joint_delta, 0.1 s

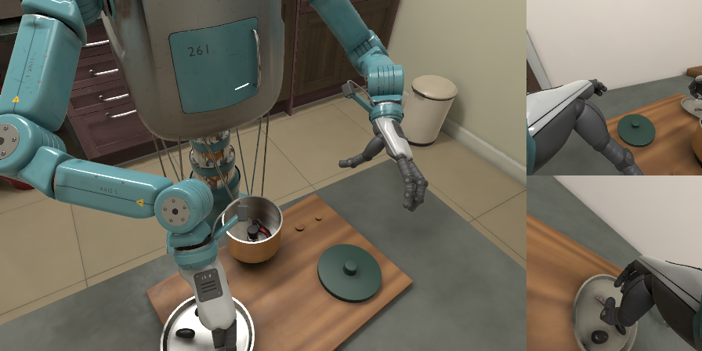R joints 58 35 -67 89 26 -70 65, 585 -204 56, 0 0 -100, 98 -18 0, 14, tips 17 26 106, 17 66 107, 6 44 75. L joints 23 39 -28 117 34 -48 56, 516 137 151, 19 -61 -77, -98 -6 -19, 96, tips 15 36 107, 21 -129 107, 4 -130 108. Torso joints 313. Base. Camera 818 -258 633, -62 34 -70, 47 88 0

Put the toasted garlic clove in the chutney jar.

R500500500500500500500496t500504499i501495498m500500498 Lt501501500i500500500m500500500
